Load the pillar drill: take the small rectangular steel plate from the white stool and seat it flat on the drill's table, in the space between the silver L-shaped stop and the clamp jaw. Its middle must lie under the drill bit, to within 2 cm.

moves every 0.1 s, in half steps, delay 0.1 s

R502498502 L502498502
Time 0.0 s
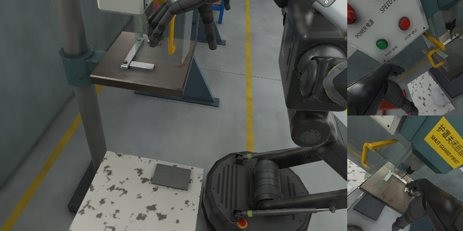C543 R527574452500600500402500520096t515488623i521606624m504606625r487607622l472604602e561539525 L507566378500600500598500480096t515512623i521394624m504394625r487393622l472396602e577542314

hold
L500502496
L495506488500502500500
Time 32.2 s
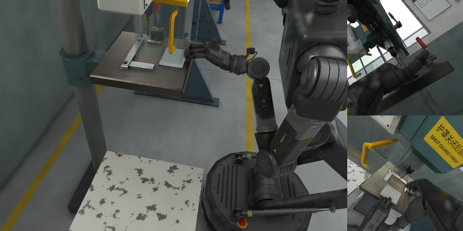C543 R527574452500600500402500520096t515488623i521606624m504606625r487607622l472604602e561539524 L521625455423558528557581487003t611448556i521435626m504425625r487435621l472426609e588671383

Li502499500
L500498498i500500499
Li498499498
Li497501498
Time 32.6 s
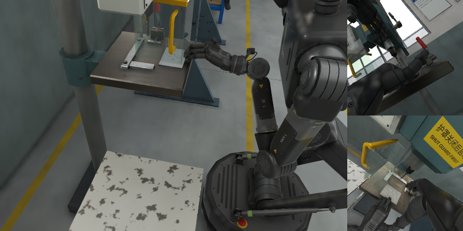C543 R527574452500600500402500520096t515488623i521606624m504606625r487607622l472604602e561539524 L521625455423558528557581487003t611448556i523434626m504425625r487435621l472426609e588671382

L498498500i498501500
L484496503500500494500
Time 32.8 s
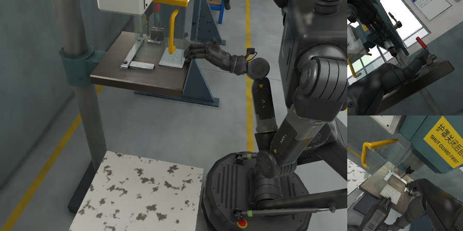C543 R527574452500600500402500520096t515488623i521606624m504606625r487607622l472604602e561539524 L520625455423558528557581487003t611448556i521434624m504425625r487435621l472426609e588671382

L470496506497500486500e468494531
L457494509497500484500i501499501r500500501e442490533
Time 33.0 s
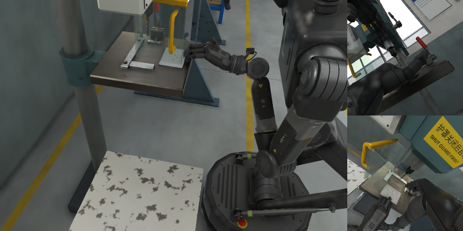C543 R527574452500600500402500520096t515488623i521606624m504606625r487607622l472604602e561539524 L520625455424558528557581487003t611448556i521435625m504425625r487435621l472426609e587671383

L449494510497500484500i501498501e424486522
L444496508497500486500i502497501e415482515
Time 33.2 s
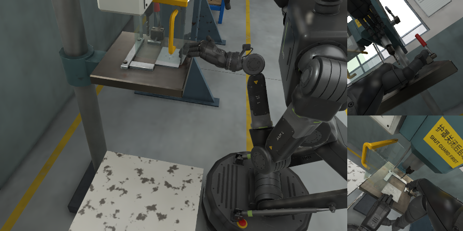C543 R527574452500600500402500520096t515488623i521606624m504606625r487607622l472604602e561539524 L516625456428564527562577486002t611448556i521436625m504425625r487435621l472426609e582670387

L446496508497500488500r500499501e414478507
L454496508497500492500e423478496
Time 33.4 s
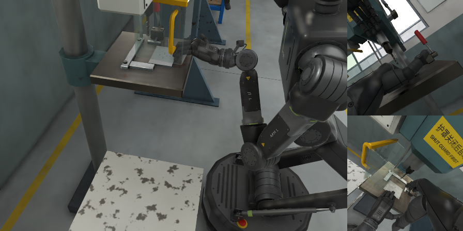C543 R527574452500600500402500520096t515488623i521606624m504606625r487607622l472604602e561539524 L510624457431567526566574485003t611448556i522435626m504425625r487435622l472426609e574668389

L462496507i499499500r500499500e433478489
L470498504500500498500i498500500r500500499e449482486
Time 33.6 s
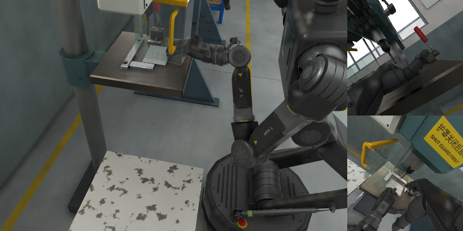C543 R527574452500600500402500520096t515488623i521606624m504606625r487607622l472604602e561539524 L505624458433570525568571484003t611448556i522434626m504425625r488435622l472426609e566666389

L476498504i497501499e459484487
L476498504i497502499e467486489
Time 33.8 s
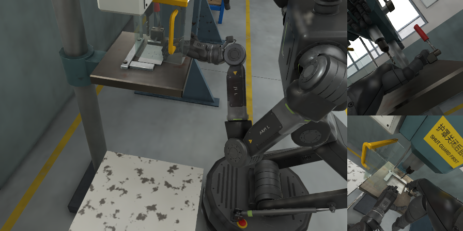C543 R527574452500600500402500520096t515488623i521606624m504606625r487607622l472604602e561539524 L502624458433570525569571484003t611448556i521434626m504425625r488435622l472426609e561664387

L480498504e471486490
L486498501i500501500e481492493
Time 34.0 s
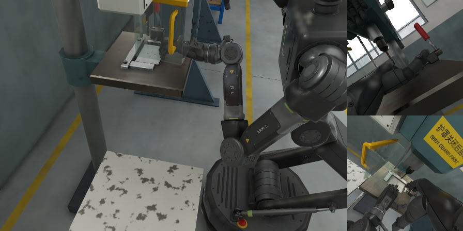C543 R527574452500600500402500520096t515488623i521606624m504606625r487607622l472604602e561539524 L500624459434570525569571484003t611448556i519436625m504425625r488435621l472426609e557662386

Li502499500r500498501e492496497
Li504498501
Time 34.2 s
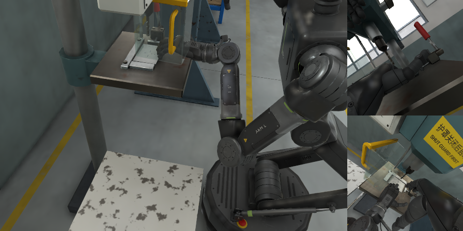C543 R527574452500600500402500520096t515488623i521606624m504606625r487607622l472604602e561539524 L498624459434570525569571484002t611448556i519437625m504425625r488436621l472426609e555661385

Li505495502r499495502
Li505494502r499494503
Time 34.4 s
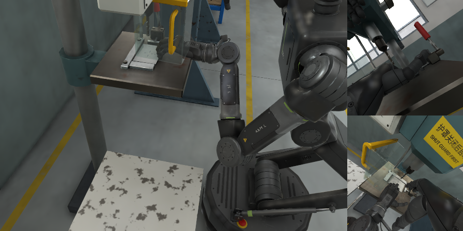C543 R527574452500600500402500520096t515488623i521606624m504606625r487607622l472604602e561539524 L498624459434570525569571484002t611448556i521437625m504425625r488436621l472426609e555661385

Li503494502r499493503
Li500494501r499493502
